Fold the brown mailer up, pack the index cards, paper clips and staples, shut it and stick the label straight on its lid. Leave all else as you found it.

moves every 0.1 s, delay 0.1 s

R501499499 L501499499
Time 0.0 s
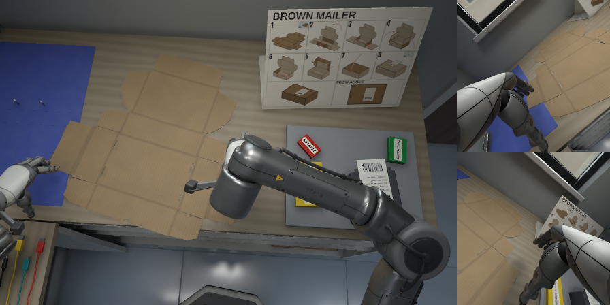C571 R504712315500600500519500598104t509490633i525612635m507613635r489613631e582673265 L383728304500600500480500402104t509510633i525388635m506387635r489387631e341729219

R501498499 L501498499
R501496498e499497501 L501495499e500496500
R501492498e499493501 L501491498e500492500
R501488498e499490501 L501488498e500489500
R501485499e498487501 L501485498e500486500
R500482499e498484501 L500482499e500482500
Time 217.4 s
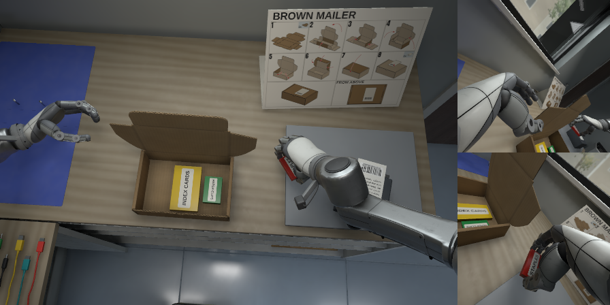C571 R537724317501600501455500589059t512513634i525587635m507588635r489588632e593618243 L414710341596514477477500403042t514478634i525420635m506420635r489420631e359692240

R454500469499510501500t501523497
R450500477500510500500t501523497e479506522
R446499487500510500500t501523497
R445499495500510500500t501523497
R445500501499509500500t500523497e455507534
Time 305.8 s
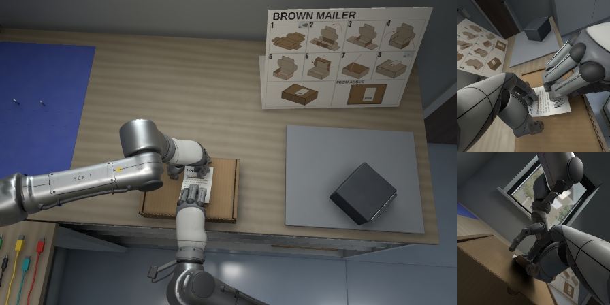C571 R478728301509572569498431572009t516537634i524562635m506561635r488558630e556715210 L473733316485598486407481468044t514480634i525419636m506421635r489418631e384659273

Lm500491503
R500498497
R499498495 Lm499490503
R497498493t500498500i501501500 Li500498500m499489503
R497499491499499501500t500499500
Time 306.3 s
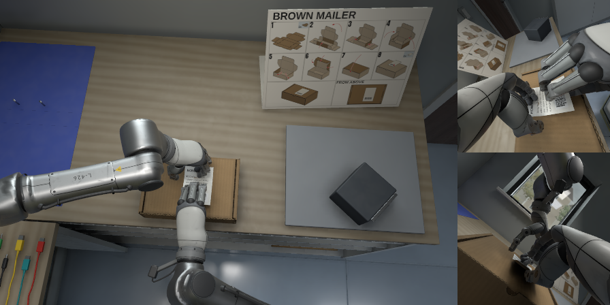C571 R478728301509572569498431572027t514526634i524569635m506570636r488570632e556715210 L474733316485598486407481469044t514480634i525419635m507421635r489418631e384659273

R498499488 Li500499500m499489503
R499499484499500500500t500500501 Lm499489503
R499500482t501504501 Li500501500m500489503
R498499479t501506500
R498498476
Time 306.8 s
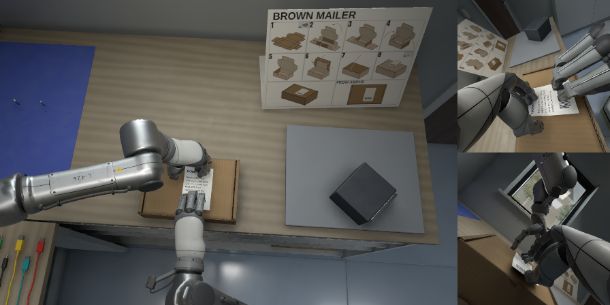C571 R477728295508572569498431573028t514525634i525570635m506570636r488570632e556717207 L473733316485598486407481468046t514480634i525417635m506419635r489418631e384659273

R499498482 Li500501500m500489503
hold
R500500499t500501500 Lm500489503
hold
hold
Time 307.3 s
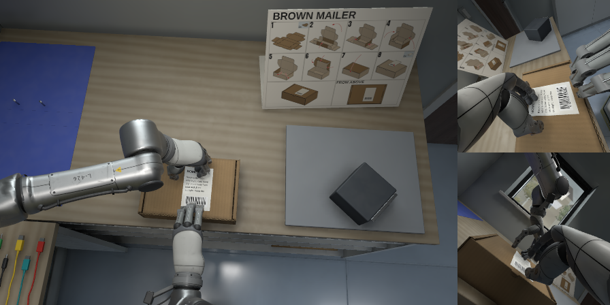C571 R476728287508572569498431573023t515531634i525570635m506570636r488570632e557718203 L473733316485598486407481468045t514480634i525419635m506419635r489418631e384659273

hold
R500500500 Lm500488503
hold
hold
R519490495501500500500t500499500i500501500m500502500r500502500 L496504495499492501500
R537480490502501500500t499495500i500505500m500505500r500505500 L494503491499484501500m500488504
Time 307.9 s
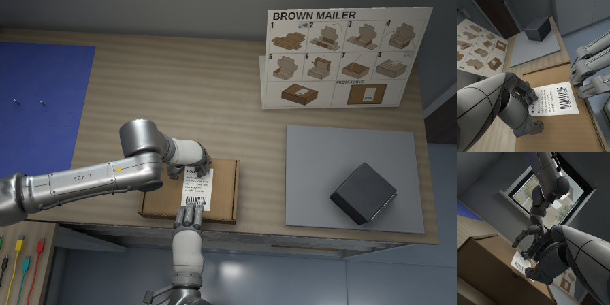C571 R476728288508572568498431573022t515531634i525570635m506570636r488570632e556718203 L473733316485598486407481468045t514480634i525419635m506419635r489418631e384659273

R547480491504503500500t499492500i500508500m500508500r500508500 L493503487499482501500
R549485496507506500500t498490500i500510500m500510500r500510500 L494504484498482501500m500494503
R550489500509507500500t498489500i500511500m500511500r500511500 L495506480498484501500m501498502
R549490502511508500500t498489500i500511500m500511500r500511500 L497507477498487502500m501503501
R549491502511508499500t498489500i500511500m500511500r500511500 L498507476498489502500m501505500
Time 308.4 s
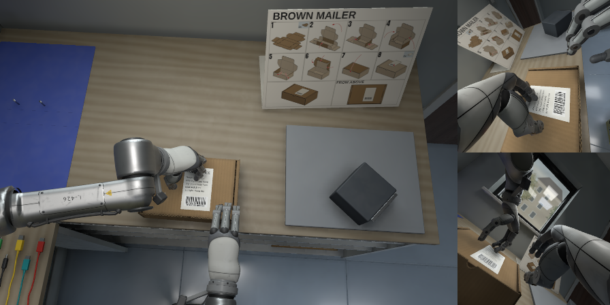C571 R497720285512567573502426567041t514522634i525579635m507580636r488580632e575712194 L472732312490598483419482444051t514480634i525419635m506408638r489418631e376663269

R550492501511508499500t498489500i500511500m500511500r500511500 L499507476497489501500m501507500
R550492501511508500500t498489500i500511500m500511500r500511500 L499507476497489501500m501509499e498511494
R549492501511508500500t498489500i500510500m500511500r500511500 L498506477498489502500m500509499e499509495
R549491502510508499500t498489500i500510500m500510500r500511500 L498505477498489502500m500505500
R545492502510508499500t498490500i499510500m500510500r500510499 L500504478498489501500m500503500
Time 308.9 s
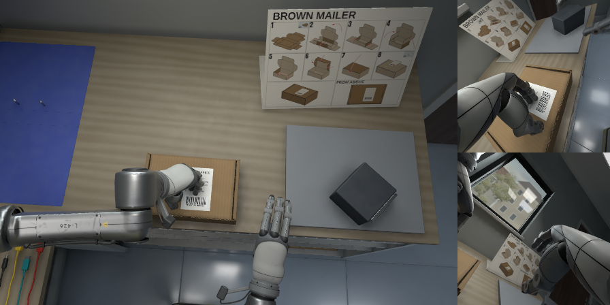C571 R528714287523550583511414549080t511503634i525599636m507599636r488600632e588704182 L472733300494598481434482427046t514480634i525419635m507418636r489418631e373669265

R528495501t499490498i499510499m500510499r500510499 L503503480498490500500
Rt499491496i500510497m500511497r500510497 L506503482499490500500
R500499499501501500500t499489495i500510495m500511495r500511496 L511502487499492501500
Rt499489494i500511494m500511494r500511494 L516502493499493501500m500497501
Rt499488495i500511493m500511493r501510494 L519502497499494500500
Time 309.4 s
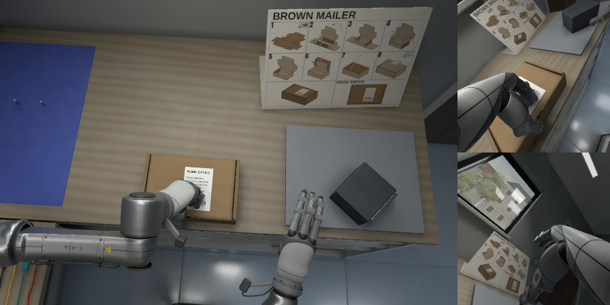C571 R541712287530542586514409540104t508487631i525616633m507616633r488617629e592701178 L475734291497598479449481416043t514480634i525419635m507422635r489418631e375676262

Rt498488495i500511492m500511493r501509494 L519501499499495500500m500495501
Rr500508494 L513501507499497500500i500498500m500494501
Rm500504497r500505496 L507501516i500497501m500493502
L502500522500499500500
L500500522m500493502e507491507
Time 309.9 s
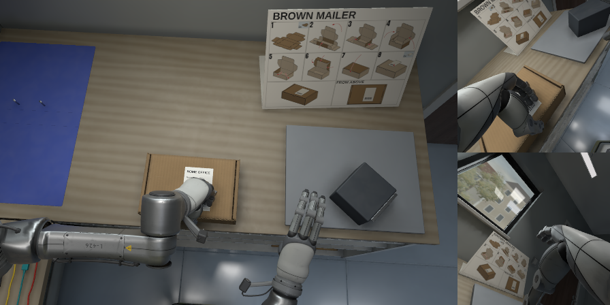C571 R541712287530542586514409540104t507471625i525630623m507631624r489631620e591701178 L483734294499598478455480413042t514480634i525421635m506422634r489419631e384678264

L500501522i500496500m500493502
L500501522m500492502
L500500522
L500500523i501497500m500492502
L500500523m500492502
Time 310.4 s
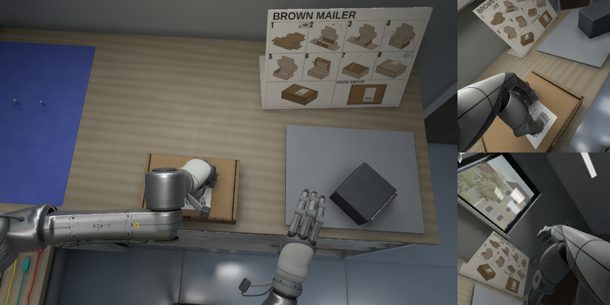C571 R541712287530542586514409540104t506471624i525630623m507631623r489631619e591701178 L484733304499598478455480413044t514480634i525419635m506421635r489418631e387674267

L500501521m500492502
L499501513
Li499500500m500491502
L498501500
Li500501500
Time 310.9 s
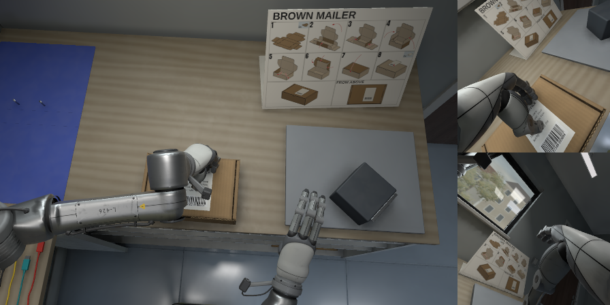C571 R541712287530542586514409540104t506471624i525630623m507631623r489631619e591701178 L485733314499598478455480413045t514480634i525417635m506420635r489418631e390672269

Li500502500
hold
R498499500
hold
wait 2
L498487499m500492503
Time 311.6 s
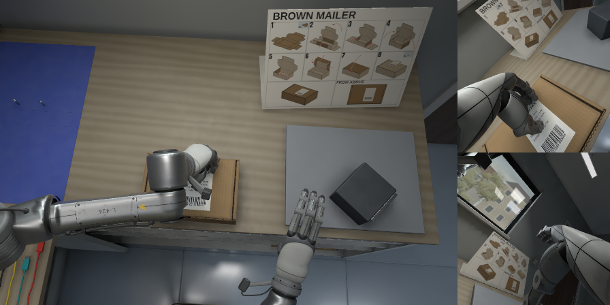C571 R540712287530542586514409540104t506471624i525630623m507631623r489631619e591701178 L484733314499598478455480413045t514480634i525419635m506419635r489418631e390672269

L495473499500500500500
L481468497504499499500m500501500e478485502
L465471494507497499500m500507498e461489495
L453476492510497498500e452494487
L448480492511497498500m500504499e448497481
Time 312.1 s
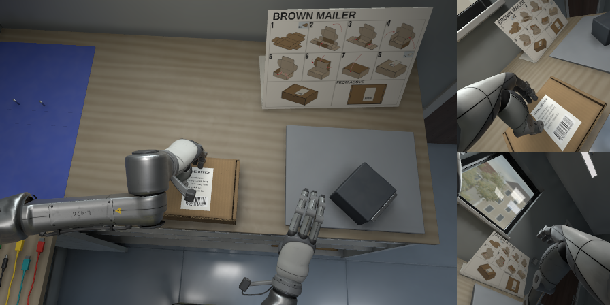C571 R541712288530542586514409540104t506471624i525630623m507631623r489631619e591702178 L475720313501599486458488410046t514480634i525419635m506416636r489418631e381667269

L446482492511496498500e448498476
L447483491511496498500e449496473
L447483491511496498500
L447484491511496498500
L447483492511496498500
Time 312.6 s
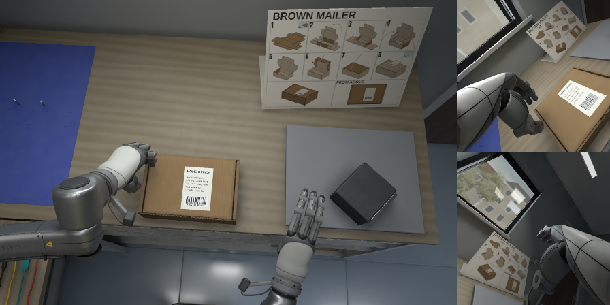C571 R540712288530542586514409540104t506471624i525630623m507631623r489631619e591702178 L450711310505600506463507407045t514480634i525419635m506418636r489418631e353665255

L451484492510497498500
L469490495506498499500
L489497498
hold
hold
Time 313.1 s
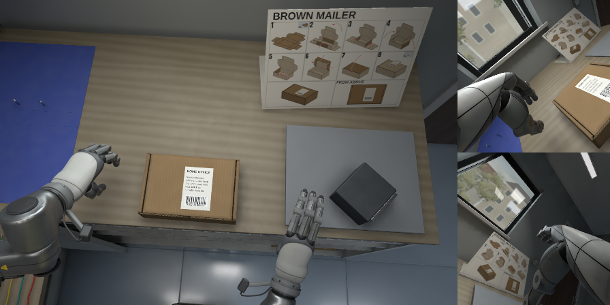C571 R540712287530542586514409540104t506471624i525630623m507631623r489631619e591702178 L430705308507598520468521408045t514480634i525419635m506418636r489418631e336663241

L500499499
hold
hold
L499499498
hold
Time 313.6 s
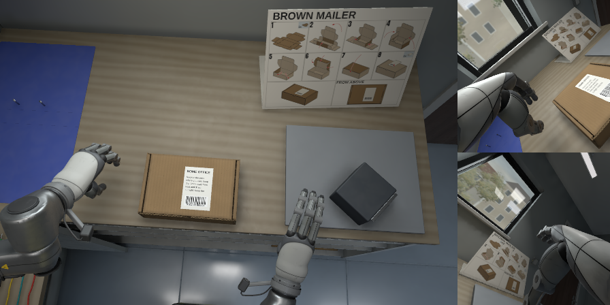C571 R540712287530542586514409540104t506471624i525630623m507631623r489631619e591702178 L430705308507598520468521408045t514480634i525419635m506418636r489418631e336663241

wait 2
R499499499
R498496501501498500500
R495492505504495501500
R491487509507492502500e500499505
R486482512509489503500e500500505
